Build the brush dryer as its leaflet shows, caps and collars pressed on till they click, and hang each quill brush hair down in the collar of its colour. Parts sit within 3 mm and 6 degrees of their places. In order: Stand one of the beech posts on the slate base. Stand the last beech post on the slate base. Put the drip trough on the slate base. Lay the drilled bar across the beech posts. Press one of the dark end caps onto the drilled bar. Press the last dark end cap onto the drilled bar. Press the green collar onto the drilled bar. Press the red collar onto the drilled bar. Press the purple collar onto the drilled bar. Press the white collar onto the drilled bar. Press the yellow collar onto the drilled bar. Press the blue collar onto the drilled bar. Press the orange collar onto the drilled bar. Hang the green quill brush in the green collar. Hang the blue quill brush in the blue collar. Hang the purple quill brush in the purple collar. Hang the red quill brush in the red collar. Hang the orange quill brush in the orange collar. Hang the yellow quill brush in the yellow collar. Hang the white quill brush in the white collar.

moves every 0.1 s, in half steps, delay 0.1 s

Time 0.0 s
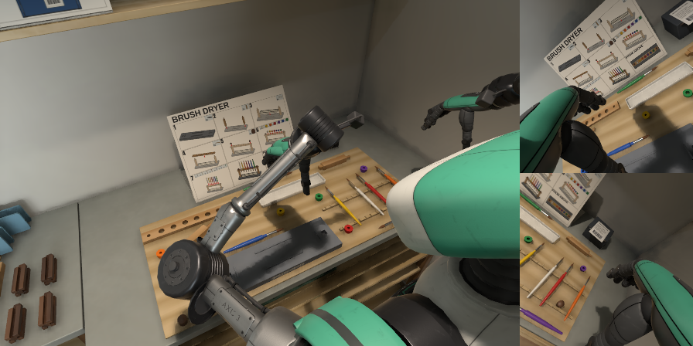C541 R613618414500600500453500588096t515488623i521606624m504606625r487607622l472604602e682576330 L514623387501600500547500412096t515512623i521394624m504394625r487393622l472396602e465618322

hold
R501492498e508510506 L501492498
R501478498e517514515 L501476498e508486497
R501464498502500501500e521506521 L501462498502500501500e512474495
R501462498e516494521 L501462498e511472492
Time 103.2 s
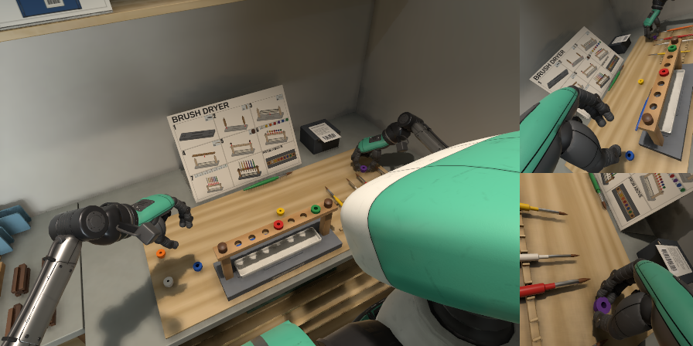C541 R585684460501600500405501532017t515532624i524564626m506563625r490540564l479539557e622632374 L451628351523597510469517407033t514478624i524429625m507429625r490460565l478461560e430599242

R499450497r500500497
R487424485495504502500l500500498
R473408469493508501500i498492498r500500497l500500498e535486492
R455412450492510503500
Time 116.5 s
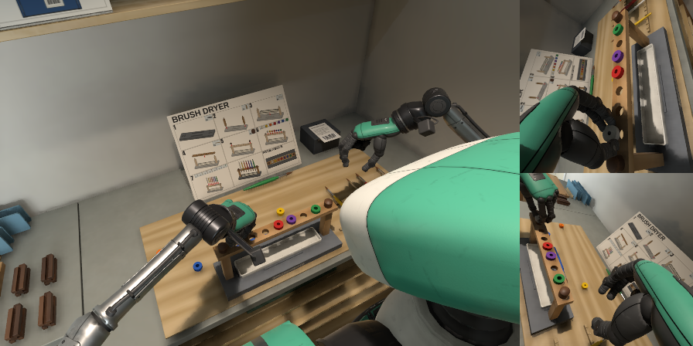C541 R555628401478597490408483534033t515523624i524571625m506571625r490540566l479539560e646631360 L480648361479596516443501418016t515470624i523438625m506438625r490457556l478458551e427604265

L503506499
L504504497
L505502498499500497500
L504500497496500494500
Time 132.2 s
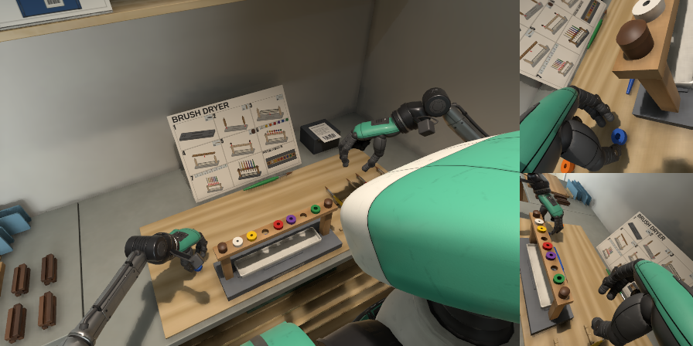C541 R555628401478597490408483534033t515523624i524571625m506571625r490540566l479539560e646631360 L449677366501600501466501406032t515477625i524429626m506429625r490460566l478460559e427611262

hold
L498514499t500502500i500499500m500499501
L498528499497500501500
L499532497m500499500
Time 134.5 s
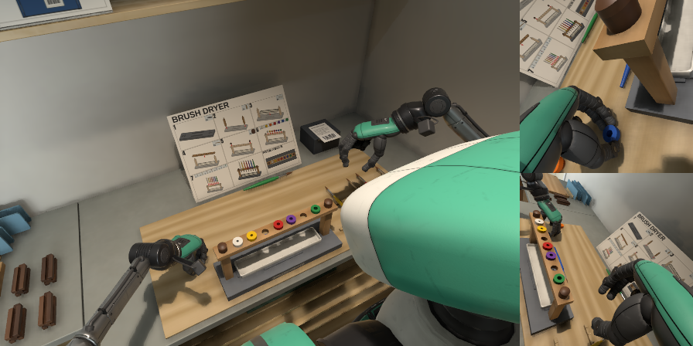C541 R555628401478597490408483534033t515523624i524571625m506571625r490540566l479539560e646631360 L448683366501600500467500406019t515471624i524437626m506437626r490460566l478460559e428613263

L504444500t501491497i499504498m500503498r500500498l501500499
L511416501t501486496i499505498m500504497r500500497l501500497
L522398504t501490498i499504499m500504499
L537394507t501490498i499505499m500504499r500500497e497470507
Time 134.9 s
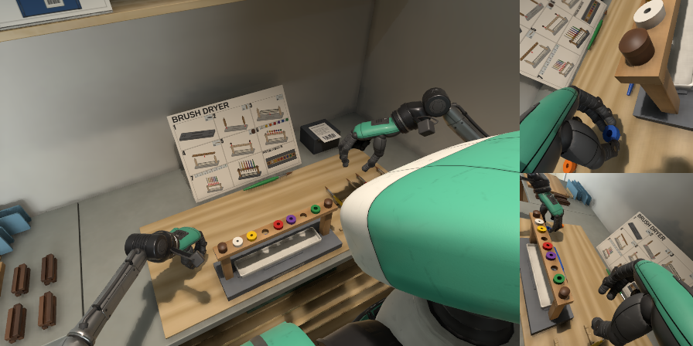C541 R555628401478597490408483534033t515523624i524571625m506571625r490540566l479539560e646631360 L449673366500600500467501406017t515470624i524438625m506438625r490460564l479460558e427610261

L557404512499498502500t501489497m499505498r500500497l501500498
L574416516501492503500t501488496i499507498m499506497l501499498
L589432518502486505500t501487496r500500497l500499498
L601446520503480508500l500500498
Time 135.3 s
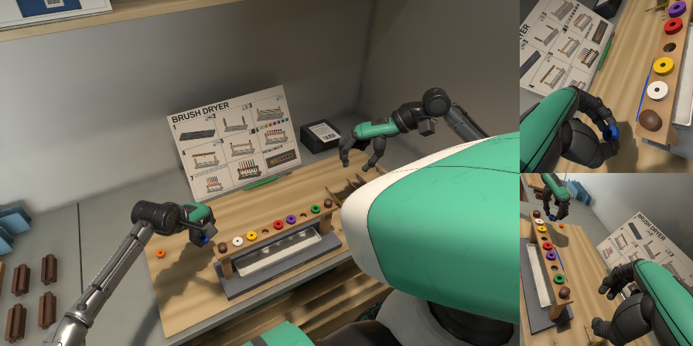C541 R555628401478597490408483534033t515523624i524571625m506571625r490540566l479539560e646631360 L460653368499600501469500405016t515469624i524438625m506438625r490460561l479460555e427605265

L607460523502476510500r500499497l500500498
L613470523503474512500e518486600
L615480524503472512500l500499498e531482615
L615484524502472514500
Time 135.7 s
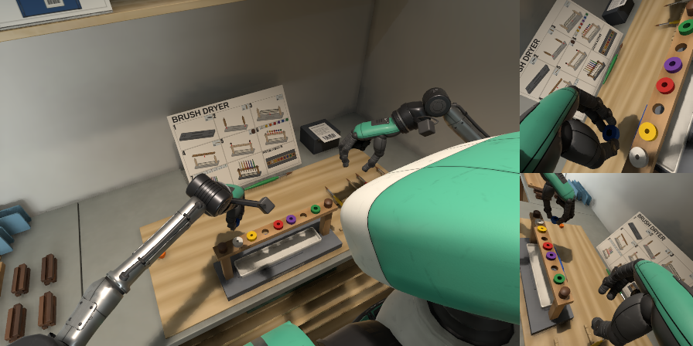C541 R555628401478597490408483534033t515523624i524571625m506571625r490540566l479539560e646631360 L481644373492600501484500401016t515469624i524438625m506438625r490459558l479460553e429603280

L616490523500472513500t500488497r499499499
L618494523500472513500
L613498523499474511500e595484621
L608506521499478511500r500499499l500499499e601486604
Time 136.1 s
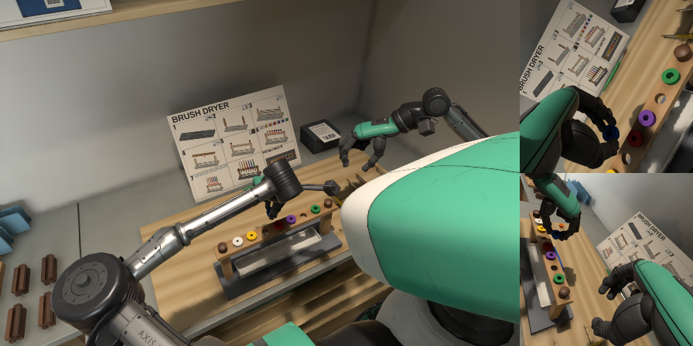C541 R555628401478597490408483534033t515523624i524571625m506571625r490540566l479539560e646631360 L504642377482598499504500400016t515469624i524438625m506438625r490458557l478459551e441600307

L585518517498482508500e585494577
L553532510500488504500
L522532504501494503500
L506518501
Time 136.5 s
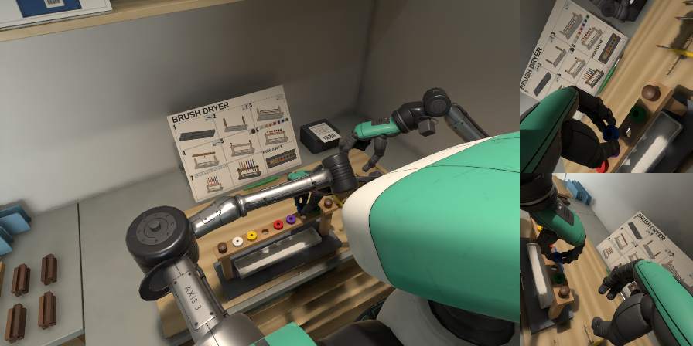C541 R555628401478597490408483534033t515523624i524571625m506571625r490540566l479539560e646631360 L521645381477597495517499401016t515469624i524438625m506438625r490458556l478458551e457599323

hold
hold
hold
L500504500503500499500
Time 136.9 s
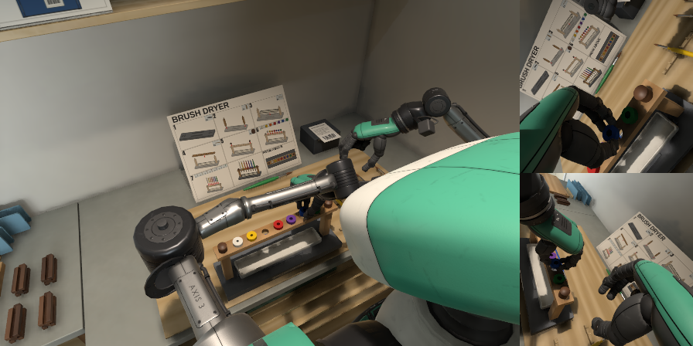C541 R555628401478597490408483534033t515523624i524571625m506571625r490540566l479539560e646631360 L522648381476597496518500402016t515469624i524438625m506438625r490458556l478458551e459600324

L500508500504500495500
L500508500504500497500
L503504499
L506502501501500498500
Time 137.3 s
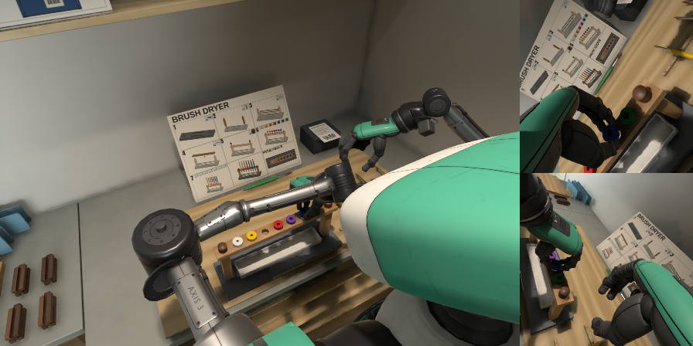C541 R555628401478597490408483534033t515523624i524571625m506571625r490540566l479539560e646631360 L522649381478597498518502402016t515469624i524438625m506438625r490458556l478458551e458601323

L504502500502500492500
L497502501504500482500
L489500499506500474500
L486500498506500470500
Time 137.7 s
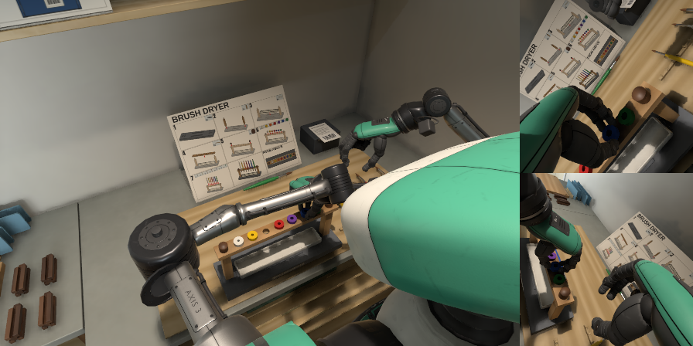C541 R555628401478597490408483534033t515523624i524571625m506571625r490540566l479539560e646631360 L522650382486599500518502402016t514469624i524438625m506438625r490458556l478458551e456603322

L488502497504500473500
L495502497503500484500i498507497m501505498r500499500
L498500499501500494500
hold
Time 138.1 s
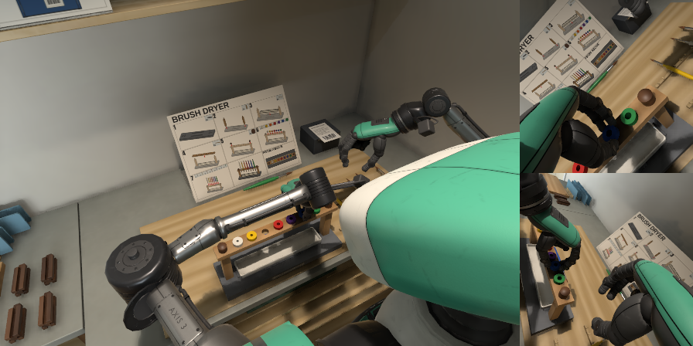C541 R555628401478597490408483534033t515523624i524571625m506571625r490540566l479539560e646631360 L521650381501600503518502402016t514469624i524439625m506438625r490457556l478458551e449607316

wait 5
L500500500
hold
hold
Lt501493498i499503499m500503499
Lt501500500i500501500m500501500
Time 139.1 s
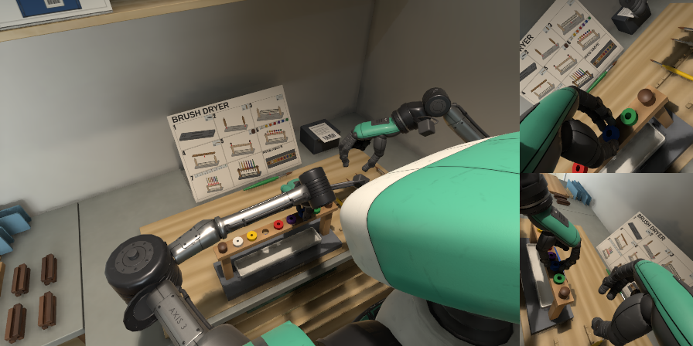C541 R555628401478597490408483534033t515523624i524571625m506571625r490540566l479539560e646631360 L521650381501600502518502402016t514470624i524439625m507438625r490457556l478458551e449607316

Lt500501500i500499500m500499500
Lt500501500i500498500m500498500
Lt500502500i500498500m500497500
Lt500502500i500497500m500497500
